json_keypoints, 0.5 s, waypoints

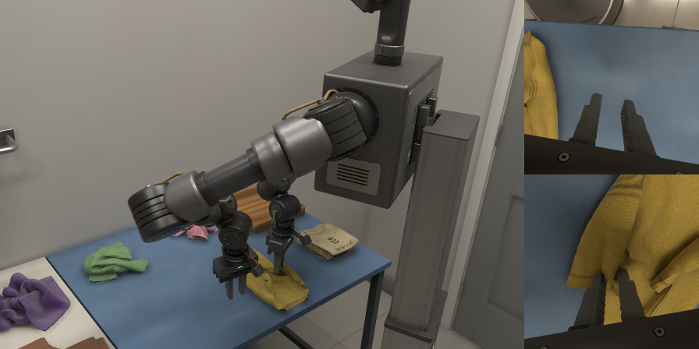R 318 -66 826, 2 5 -100, -11 99 4, 16. L 320 191 901, 5 -12 -99, 52 85 -7, 24. Base. Camera -244 1152 1755, 42 -81 -41, -88 -48 4
{"right": {"points": [315.1, -71.2, 946.1, 319.8, -83.5, 825.5, 315.9, -47.7, 827.1]}, "left": {"points": [314.0, 204.9, 1020.4, 331.6, 209.5, 899.7, 308.4, 172.0, 903.0]}, "base": [0.0, 0.0, 0.000]}

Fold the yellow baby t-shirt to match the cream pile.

{"right": {"points": [315.5, -76.0, 945.9, 319.8, -84.4, 825.4, 316.8, -56.3, 826.7]}, "left": {"points": [313.9, 205.1, 1020.4, 331.5, 209.7, 899.7, 308.2, 172.2, 903.0]}}
